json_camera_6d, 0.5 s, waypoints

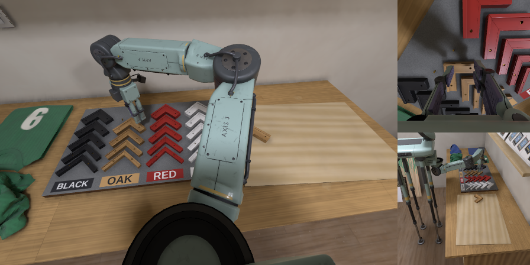R -254 -72 634, -1 64 77, 77 49 -40, 42. Base. Head -8 50. Camera 526, 0 -64 -77
{"arm": {"position": [-0.254, -0.072, 0.634], "rotation": [0.637, -0.593, 0.493, 0.771, 0.495, -0.401], "gripper": 0.042}, "base": [0.000, 0.000, 0.000], "head": [-0.141, 0.872]}

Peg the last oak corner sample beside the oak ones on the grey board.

{"arm": {"position": [-0.044, -0.053, 0.617], "rotation": [0.652, -0.579, 0.489, 0.758, 0.502, -0.417], "gripper": 0.042}, "base": [0.000, 0.000, 0.000], "head": [-0.139, 0.871]}
